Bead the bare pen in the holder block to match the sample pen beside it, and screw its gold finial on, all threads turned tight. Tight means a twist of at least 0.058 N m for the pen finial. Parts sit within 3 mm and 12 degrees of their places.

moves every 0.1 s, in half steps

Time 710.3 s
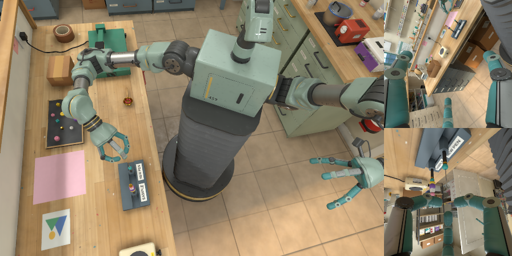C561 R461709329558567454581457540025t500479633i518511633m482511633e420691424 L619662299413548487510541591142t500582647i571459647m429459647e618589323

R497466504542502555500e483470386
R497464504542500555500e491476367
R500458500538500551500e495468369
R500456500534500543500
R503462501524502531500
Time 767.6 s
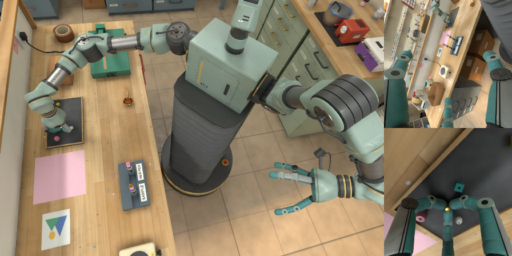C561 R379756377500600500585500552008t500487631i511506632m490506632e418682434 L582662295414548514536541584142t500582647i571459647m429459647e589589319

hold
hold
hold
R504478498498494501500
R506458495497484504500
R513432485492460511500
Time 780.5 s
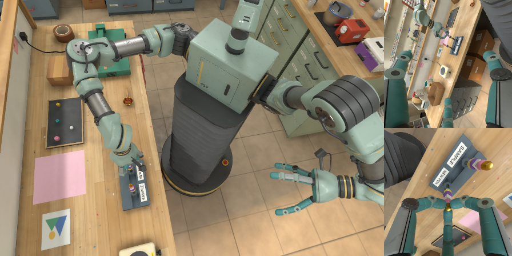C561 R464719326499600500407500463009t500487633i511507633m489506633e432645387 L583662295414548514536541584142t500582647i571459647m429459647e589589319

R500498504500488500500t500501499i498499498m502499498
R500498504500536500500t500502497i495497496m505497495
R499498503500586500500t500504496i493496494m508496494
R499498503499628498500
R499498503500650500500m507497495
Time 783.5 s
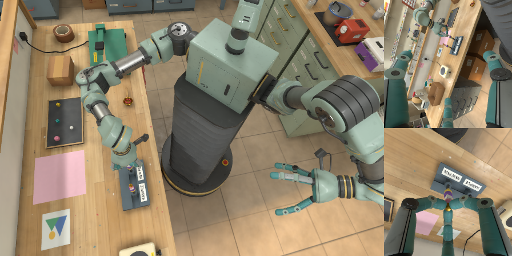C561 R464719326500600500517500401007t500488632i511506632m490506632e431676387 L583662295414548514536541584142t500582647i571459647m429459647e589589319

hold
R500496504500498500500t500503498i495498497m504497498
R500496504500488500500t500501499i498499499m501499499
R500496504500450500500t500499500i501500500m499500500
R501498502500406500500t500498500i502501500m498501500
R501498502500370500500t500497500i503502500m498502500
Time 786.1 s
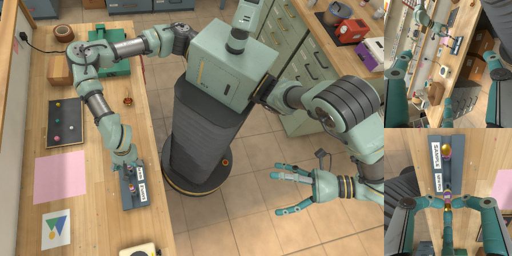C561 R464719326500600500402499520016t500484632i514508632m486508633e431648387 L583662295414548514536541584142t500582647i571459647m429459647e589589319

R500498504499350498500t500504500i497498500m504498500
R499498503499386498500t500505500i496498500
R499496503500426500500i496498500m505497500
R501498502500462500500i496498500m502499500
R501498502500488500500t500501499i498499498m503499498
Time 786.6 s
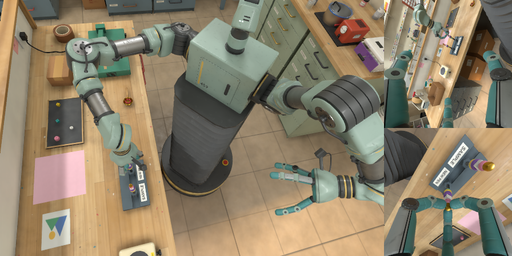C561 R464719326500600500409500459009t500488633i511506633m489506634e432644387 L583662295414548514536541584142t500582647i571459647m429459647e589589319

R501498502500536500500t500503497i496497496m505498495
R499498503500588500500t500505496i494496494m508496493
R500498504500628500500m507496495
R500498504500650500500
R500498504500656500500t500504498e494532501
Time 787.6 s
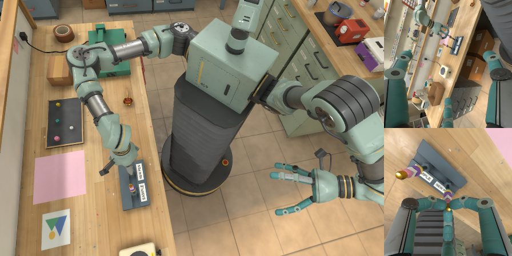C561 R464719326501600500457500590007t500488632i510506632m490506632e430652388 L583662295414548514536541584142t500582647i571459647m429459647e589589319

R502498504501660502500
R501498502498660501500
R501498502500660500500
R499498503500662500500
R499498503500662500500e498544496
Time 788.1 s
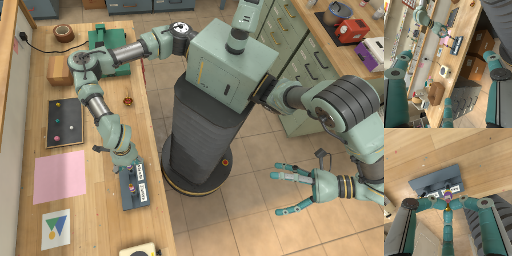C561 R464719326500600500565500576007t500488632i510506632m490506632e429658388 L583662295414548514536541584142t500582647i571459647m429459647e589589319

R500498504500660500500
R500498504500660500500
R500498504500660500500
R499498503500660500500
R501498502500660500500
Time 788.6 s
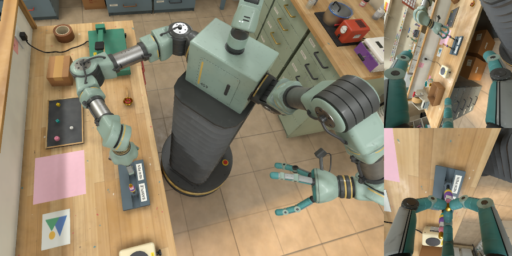C561 R464719326500600500598500482007t500488632i510506632m490506632e429666388 L583662295414548514536541584142t500582647i571459647m429459647e589589319

R501498502500660500500
R501498502500660500500
R500498504500660500500
R500498504500654500500
R500498504500614500500
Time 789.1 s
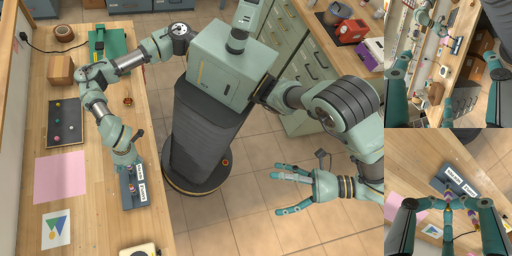C561 R464719326500600500544500410007t500488632i510506632m490506632e430673387 L583662295414548514536541584142t500582647i571459647m429459647e589589319

R501498502500568500500
R501498502500530500500
hold
hold
hold
R499498503500498500500t500503498i496497498m504497498
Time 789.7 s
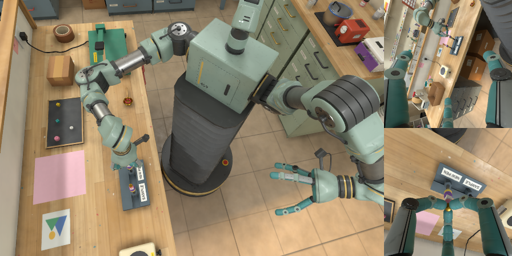C561 R464719326500600500515500401007t500488632i510506632m490506632e431675387 L583662295414548514536541584142t500582647i571459647m429459647e589589319

R499498503500486500500t500501499i498499499m501499499
R499498503500448500500t500499500i501500500m499500500
R500498504500404500500t500498500i502501500m498501500
R500496504500370500500t500497500i502502500m498502500
R500496504500352500500e496464500
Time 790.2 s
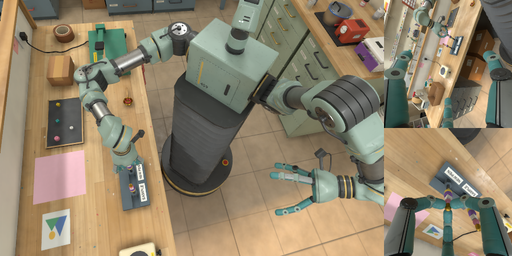C561 R464719326500600500550500413012t500486632i512507632m488507632e430672387 L582662295414548514536541584142t500582647i571459647m429459647e589589319

R501496502500346500500
R501498502500344500500t500499500i501500500m499501500
R499496503500342500500i501500500
R500498504500342500500m499500500
R500496504500342500500i501501500
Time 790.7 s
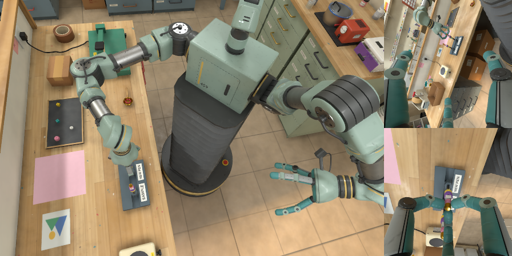C561 R464719326500600500599500486015t500484632i514507632m487508632e430664387 L583662295414548514536541584142t500582647i571459647m429459647e589589319

R499498503499342498500
R499498503499342498500
R499498503500342500500
R499496503500342500500
R501496502500340500500
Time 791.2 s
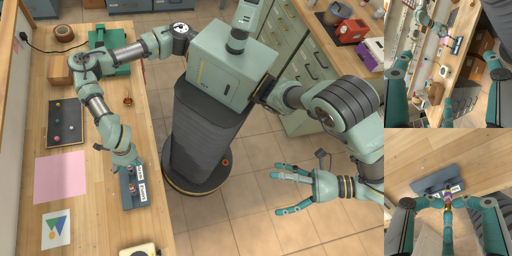C561 R464719326500600500554500584016t500484632i514508632m486508632e429657388 L582662295414548514536541584142t500582647i571459647m429459647e589589319

R501496502500340500500
R501498502500340500500
R500498504500342500500
R500498504499342498500e504480498
R500498504499342498500
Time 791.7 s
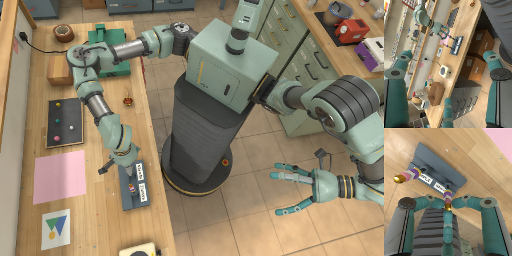C561 R464719326500600501455499589016t500484632i514508632m486508632e430651387 L583662295414548514536541584142t500582647i571459647m429459647e589589319

R501496502499342498500
R499496503500342500500
R501498502500342500500
R499498503500342500500
R502498504500348500500t500504500i497498500m503498500
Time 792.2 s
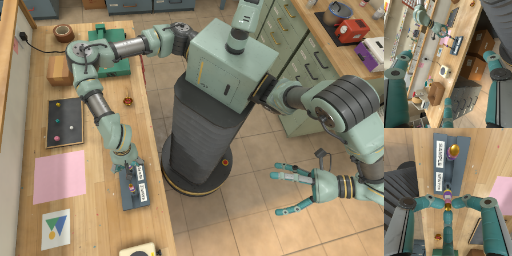C561 R464719326500600501400500508016t500484632i514508632m486508632e431646387 L582662295414548514536541584142t500582647i571459647m429459647e589589319

R499496503500384500500i496498500m504498500
R500496504500426500500t500504500m504498500
R499498503499462498500t500504500i496498500m504498500
R499498503500488500500t500500499i499499499m501499499
R499498503500536500500t500502498i496497497m504498497
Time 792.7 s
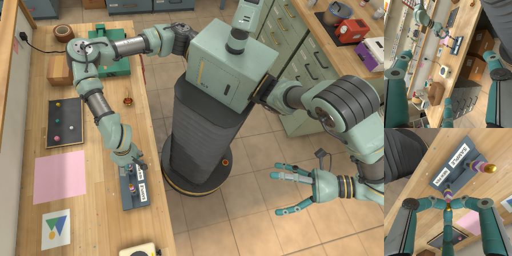C561 R464719326500600500410500457009t500488633i511507633m489506633e432644387 L583662295414548514536541584142t500582647i571459647m429459647e589589319

R499498503500586500500t500503497i494496495m507497495
R500498504500628500500t500504497m507497495
R500498504500650500500
R502498504500658500500
R501498502498660501500m505497496e494532501
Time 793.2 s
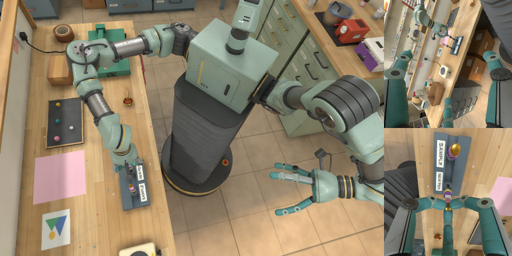C561 R464719326500600501404500527007t500488631i511506632m490506632e431647387 L583662295414548514536541584142t500582647i571459647m429459647e589589319

R501498502498660501500
R499498503498660501500
R500498504500660500500
R500498504500660500500
R499496503500660500500
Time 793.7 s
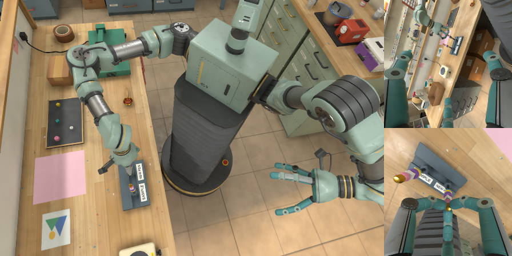C561 R464719326500600500475500597007t500488631i511506632m490506631e430653388 L583662295414548514536541584142t500582647i571459647m429459647e589589319

R499496503500660500500
R499498503500660500500
R501498502500660500500
R502498504500660500500
R502498504500662500500e500542496
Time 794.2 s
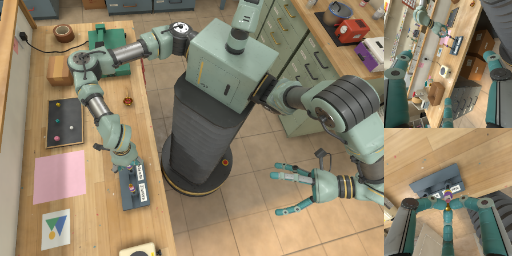C561 R464719326500600500571500571007t500488631i511506632m490506631e429658388 L583662295414548514536541584142t500582647i571459647m429459647e589589319

R500498504500662500500
R499498503500662500500
R499498503500660500500
R499498503500660500500
R500498504500660500500
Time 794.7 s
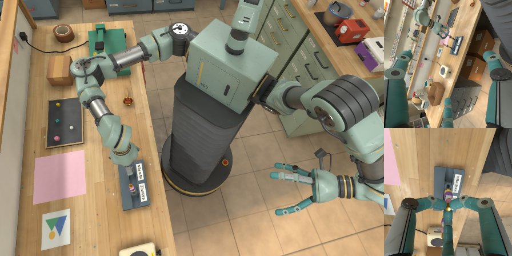C561 R464719326500600500597500474007t500488631i511506632m490506631e429666388 L583662295414548514536541584142t500582647i571459647m429459647e589589319

R502498504500660500500
R502496504500660500500
R502498504500652500500e512546492
R499496503500614500500i493497496m504497497
R499498503500568500500
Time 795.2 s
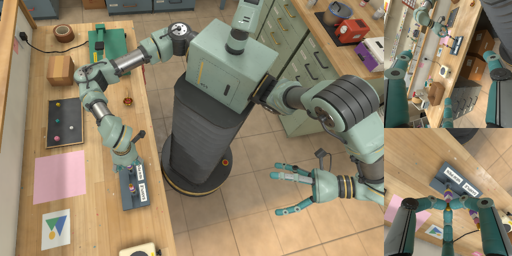C561 R464719326500600500531500405007t500488631i511506632m490506631e431674387 L582662295414548514536541584142t500582647i571459647m429459647e589589319

hold
hold
hold
hold
R502498504500498500500t500503498i495498497m504498498
R502496504500488500500t500501499i498499499m501499499
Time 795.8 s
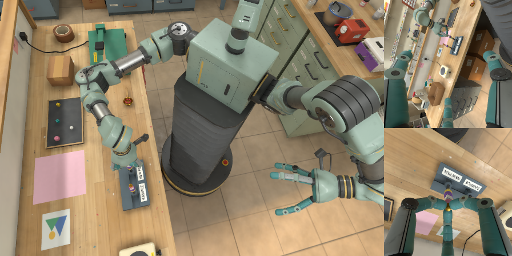C561 R464719326500600500518500402007t500488631i510506632m490505631e431675387 L583662295414548514536541584142t500582647i571459647m429459647e589589319

R502496504500450500500t500499500i501500500m499500500
R499498503500406500500t500498500i502501500m498501500
R499498503500370500500t500497500i502501500m498501500
R499498503500352500500
R499496503500346500500t500499500
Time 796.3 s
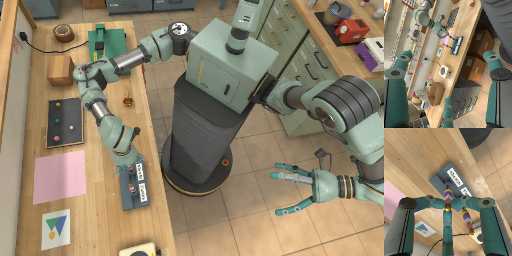C561 R464719326500600500568500426013t500485632i513507632m487506632e430670387 L582662295414548514536541584142t500582647i571459647m429459647e589589319

R500496504500344500500i501501500m499501500
R499496503499344498500t500499500
R499498503499342498500t500499501m499501501
R499498503500342500500m499501501
R500498504500342500500
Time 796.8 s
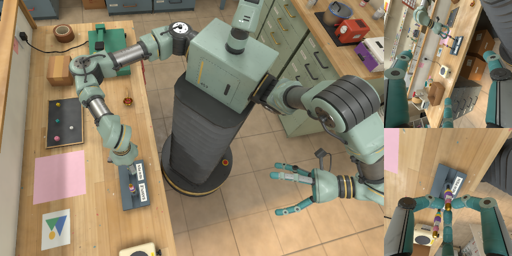C561 R464719326500600500598500519015t500484632i513508632m486507632e429662388 L582662295414548514536541584142t500582647i571459647m429459647e589589319

R502498504500342500500i501500500
R502498504500342500500
R501496502500344500500
R499496503500344500500e504472498
R499496503500344500500
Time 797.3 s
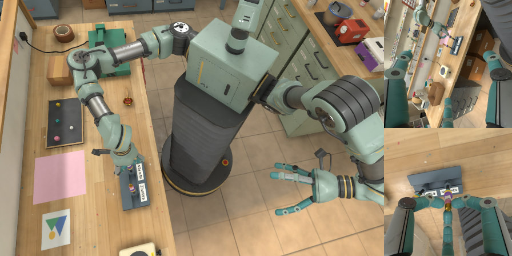C561 R464719326500600500535500594016t500484633i514508632m486508633e430655388 L583662295414548514536541584142t500582647i571459647m429459647e589589319

R500498504500342500500
R500498504500342500500
R502496504500342500500
R501496502499342498500
R501496502499342498500
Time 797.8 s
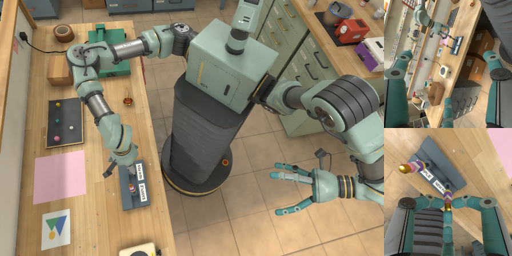C561 R464719326500600500438500578016t500484633i514508632m486508633e431650387 L582662295414548514536541584142t500582647i571459647m429459647e589589319

R499498503500342500500
R499498503500342500500
R499498503500342500500
R500498504500350500500t500504500i497499500m504498500
R500496504500386500500t500505500i496498500m505498500
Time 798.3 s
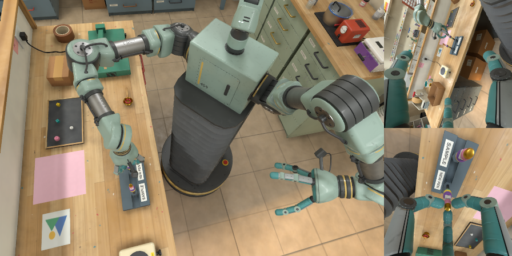C561 R464719326500600500401500487015t500484633i514508632m486508633e432645387 L582662295414548514536541584142t500582647i571459647m429459647e589589319

R502498504500428500500t500505500m505498500
R499498503500462500500t500505500i496498500m505497500
R499498503500488500500t500501499i498499499m502499498
R499498503500536500500t500502497i496497496m505497495
R499498503500586500500t500504495i493496494m507496493
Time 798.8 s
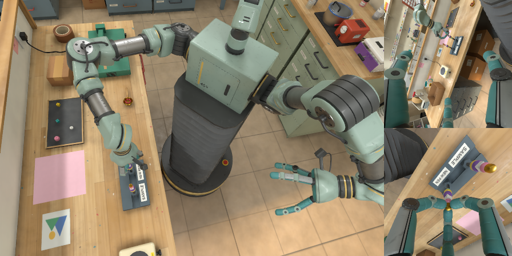C561 R464719326500600500409500459008t500488633i511506633m490506633e432644387 L583662295414548514536541584142t500582647i571459647m429459647e589589319

R501498502500628500500t500505496
R499498503500650500500i494497496m506497496
R500498504498658501500e492532502
R500498504498660501500
R500496504498660501500
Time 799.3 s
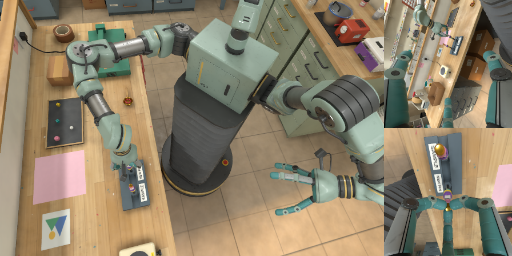C561 R464719326500600500412500547007t500488632i511506632m490506632e431648387 L583662295414548514536541584142t500582647i571459647m429459647e589589319

R501498502500660500500
R501498502500660500500
R501498502500660500500
R499496503500660500500
R500498504500660500500
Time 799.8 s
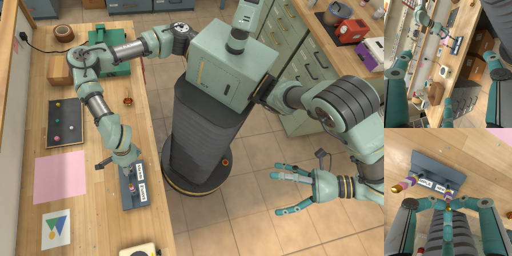C561 R464719326500600500496500600007t500488632i511506631m490506632e430653387 L583662295414548514536541584142t500582647i571459647m429459647e589589319

R500498504500660500500
R499498503500660500500
R499496503500660500500
R499498503500662500500
R499498503501662502500e503544496 Le494504496
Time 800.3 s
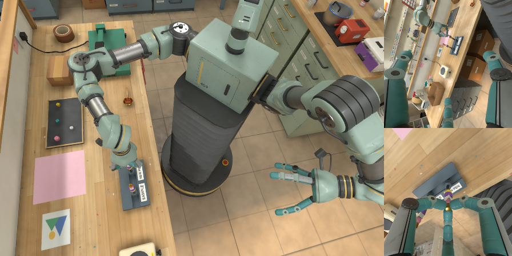C561 R464719326501600500584499554007t500488632i511506632m490506632e429659388 L583662295414548514536541584142t500582647i571459647m429459647e589589319

R502498504501660502500
R502498504500660500500
R502496504500660500500
R500498504500660500500
R500498504500660500500
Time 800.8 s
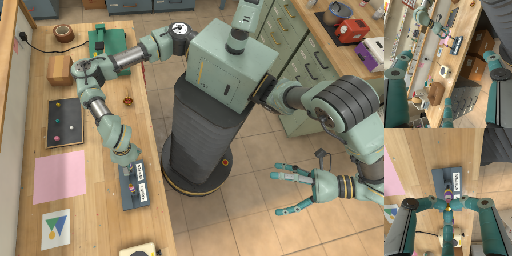C561 R464719326500600500589500454007t500488632i511506632m490506632e430668388 L582662295414548514536541584142t500582647i571459647m429459647e589589319

R499498503500660500500
R501498502500652500500
R501496502500614500500
R501496502500570500500
hold
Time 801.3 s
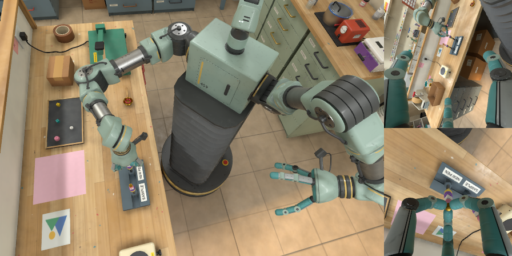C561 R464719326500600500522500402007t500488632i511506632m490506632e431674387 L583662295414548514536541584142t500582647i571459647m429459647e589589319

hold
hold
hold
R500498504500496500500t500503498i495497497m504497497
R500498504500486500500t500501499i498499499m502499499
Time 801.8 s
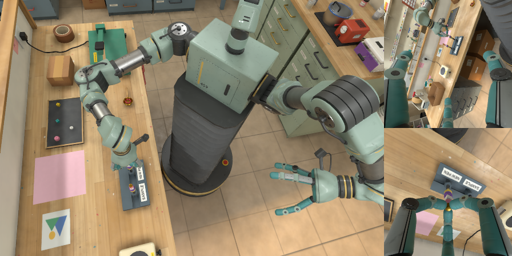C561 R464719326500600500518500402007t500488632i511506632m490506632e431674387 L582662295414548514536541584142t500582647i571459647m429459647e589589319

R500498504500450500500t500499500i501500500m499500500
R499498503500410500500t500498500i502501500m498501500
R499498503500376500500t500497500i502502500m498502500
R499496503500360500500
R501496502500354500500i501501500m499501500
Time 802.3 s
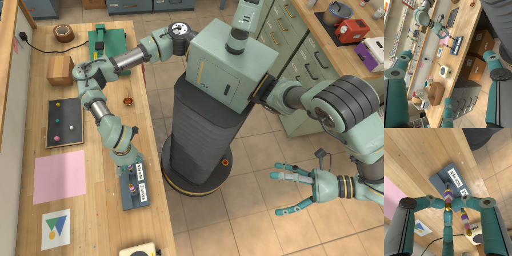C561 R464719326500600500572500431014t500485632i513508632m488507632e430670387 L582662295414548514536541584142t500582647i571459647m429459647e589589319

R502496504500352500500t500499500m498501500
R502498504500350500500
R499498503499350498500
R499498503499350498500i501500501
R499498503499350498500t500499501
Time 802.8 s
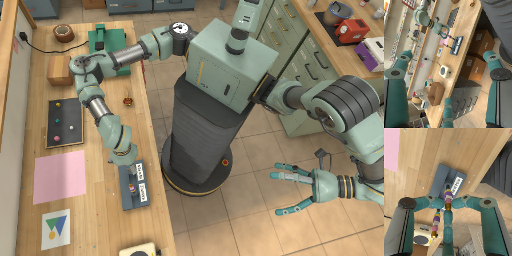C561 R464719326500600500599500512015t500484632i514508632m486508632e429662388 L583662295414548514536541584142t500582647i571459647m429459647e589589319

R499496503500350500500e503472496
R500498504500350500500
R500496504500350500500
R502498504500350500500
R499496503500350500500
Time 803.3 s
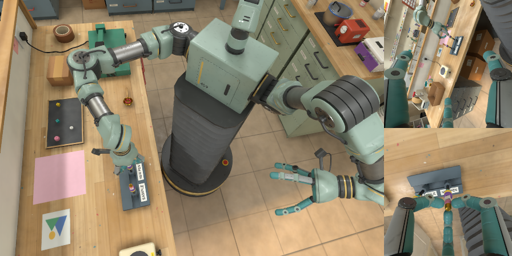C561 R464719326500600500546500589016t500483633i514508633m486508632e430656388 L582662295414548514536541584142t500582647i571459647m429459647e589589319

R502498504500348500500
R499496503499348498500
R499498503499348498500
R499496503499350498500
R500498504500350500500
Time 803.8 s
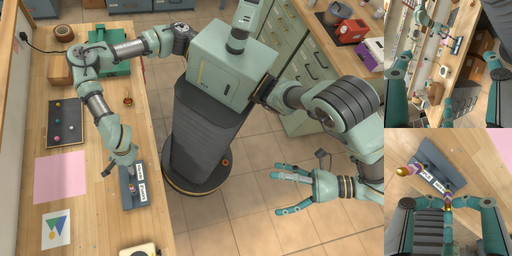C561 R464719326500600501443500582016t500483633i514508633m486508632e430651387 L583662295414548514536541584142t500582647i571459647m429459647e589589319

R501496502500350500500
R501498502500350500500
R501498502499350498500
R499498503499350498500
R500498504499350498500
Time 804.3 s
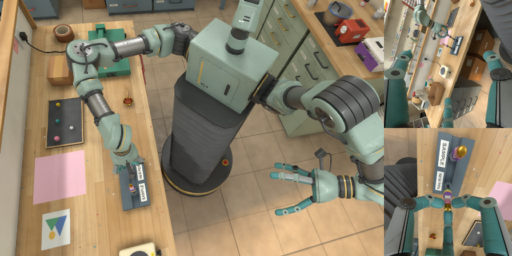C561 R464719326500600500400500499016t500483633i514508633m486508632e431646387 L583662295414548514536541584142t500582647i571459647m429459647e589589319

R500496504500356500500t500504500i496498500m503498501
R500498504500390500500t500505500i495498500m504498501
R499498503500430500500t500505500i495498500m504497500
R501498502500464500500t500505500i495497500m505497500
R499498503500488500500t500502498i496497497m504498497
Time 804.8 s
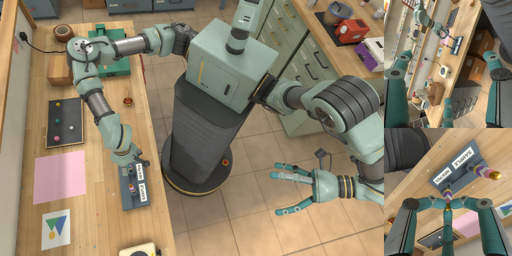C561 R464719326500600500417500444009t500488634i510507634m489506634e432643387 L583662295414548514536541584142t500582647i571459647m429459647e589589319

R499498503500534500500t500508494i489493491m511494491
R499498503500582500500t500512489i483490483m518490483
R499498503500620500500t500514489i482489483m518490483
R502496504498640501500t500513490m518490485
R500498504498648501500e494528501
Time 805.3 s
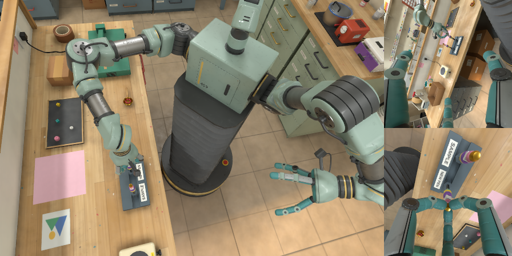C561 R464719326500600501401500487006t500489632i510505632m490506632e432645387 L582662295414548514536541584142t500582647i571459647m429459647e589589319

R500498504498650501500
R500498504500650500500i482490484
R501498502500650500500
R501498502500650500500
R501498502500652500500
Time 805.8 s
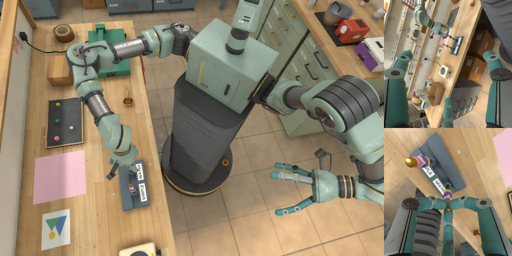C561 R464719326500600501442499581006t500489632i510505632m490506632e431650387 L583662295414548514536541584142t500582647i571459647m429459647e589589319

R499498503500652500500
R499498503500652500500
R499498503498650501500
R500498504498650501500
R499498503498650501500
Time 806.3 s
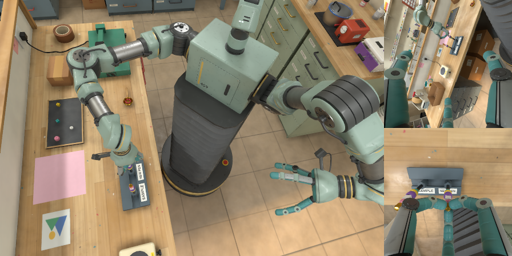C561 R464719326500600500535500594006t500489632i510505632m491506632e430654388 L583662295414548514536541584142t500582647i571459647m429459647e589589319

R499498503500652500500e500540496
R499498503500652500500
R499498503500652500500i481491483m516488485
R500498504500652500500
R500498504500648500500
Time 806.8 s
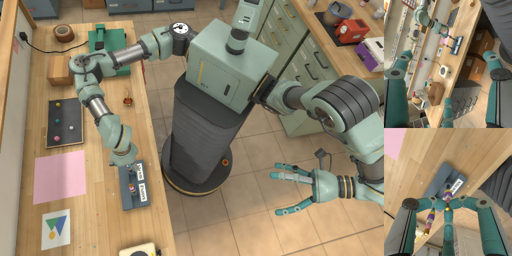C561 R464719326500600500597500522006t500489632i510505632m491507632e429661388 L583662295414548514536541584142t500582647i571459647m429459647e589589319

R500498504500634500500
R500498504500618500500
R499498503500604500500
R499498503500598500500
R499498503500596500500
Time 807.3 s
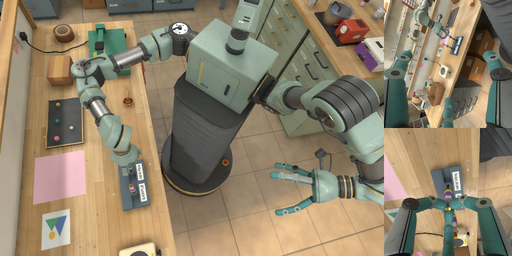C561 R464719326500600500590500456006t500489632i511504632m491507632e429667388 L583662295414548514536541584142t500582647i571459647m429459647e589589319

R500498504500594500500i480492483m515487486
R500500504500594500500
R500500504500594500500
R499500503500594500500
R501500502500590500500
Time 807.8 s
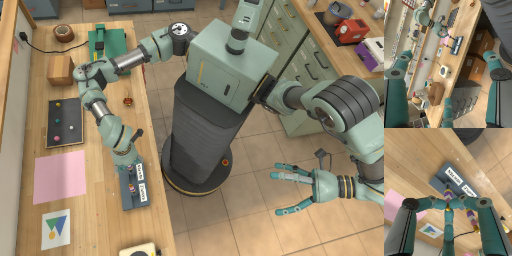C561 R464719326500600500542500409007t500489632i511504632m492507632e430671387 L583662295414548514536541584142t500582647i571459647m429459647e589589319

R499500503500566500500
R499500503500540500500i479493483m514486486
hold
hold
hold
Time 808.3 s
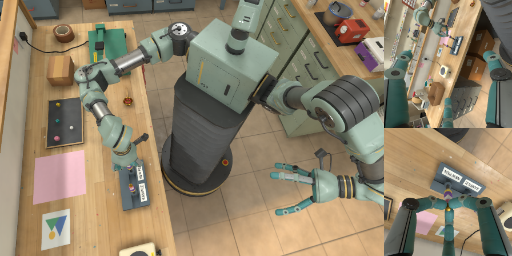C561 R464719326500600500520500402007t500489632i511504632m492508632e431673387 L583662295414548514536541584142t500582647i571459647m429459647e589589319

Ri479494483m513484486
R500498504500496500500
R500500504502476499500
R500500504502452499500i478495483
R499500503500436500500
